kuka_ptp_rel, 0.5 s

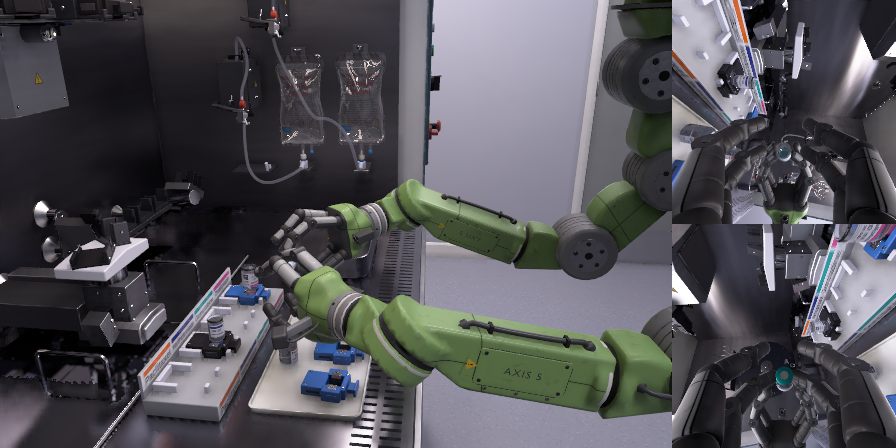R joints 0 -16 44 81 75 -56 142, 635 -36 1062, 75 65 -14, -13 -5 -99, 30, tips 18 -23 147, 18 23 147, -18 15 146, -18 -15 146. L joints 7 -30 67 64 87 -59 131, 623 75 1061, 75 -65 -12, 14 -1 99, 40, tips 18 28 146, 18 -28 146, -18 -28 146, -18 28 147. Torso joints 737. Base. Camera 421 731 1401, 16 -93 -34, -99 -16 -3

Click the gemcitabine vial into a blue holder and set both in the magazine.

R: PTP_REL {A1 0.04, A2 -0.04, A3 -0.46, A4 -0.19, A5 1.35, A6 1.43, A7 0.09}
R: GRIP(29.7)
L: PTP_REL {A1 -0.74, A2 -0.08, A3 0.10, A4 -0.12, A5 -0.44, A6 0.87, A7 0.44}
L: GRIP(39.9)
